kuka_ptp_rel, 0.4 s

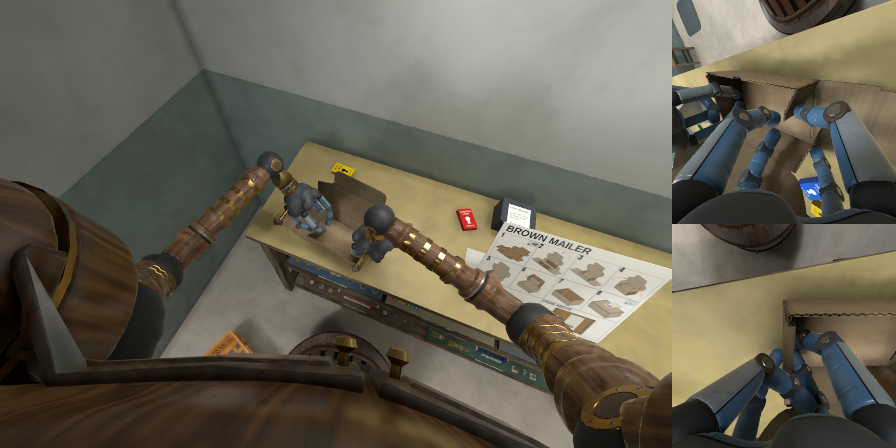R joints 46 34 -104 109 28 -95 40, 494 -15 34, 10 0 -99, 90 43 9, 0, tips 0 34 114, 22 0 179, 2 19 182, -11 -2 179. L joints 71 35 -92 96 71 -88 -42, 550 169 68, -15 -57 -81, -44 77 -46, 34, tips 0 33 182, 20 0 179, 0 -20 179, -78 0 186. Torso joints 510. Base. Camera 98 17 917, 48 11 -87, 22 -98 0

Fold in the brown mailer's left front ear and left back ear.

R: PTP_REL {A1 -0.08, A2 -0.01, A3 0.08, A4 -0.09, A5 0.02, A6 0.02, A7 -0.03}
R: SET_thumb({thumb_x 0.0, thumb_y 1.8, thumb_z 5.9})
R: SET_index({index_x 2.8, index_y 4.2, index_z 3.7})
R: SET_ring({ring_x -0.6, ring_y 0.7, ring_z 3.3})
L: PTP_REL {A1 -0.46, A2 -1.53, A3 -2.31, A4 0.82, A5 -1.89, A6 1.92, A7 1.96}
L: GRIP(41.1)
L: SET_thumb({thumb_x 0.0, thumb_y 8.5, thumb_z -2.9})
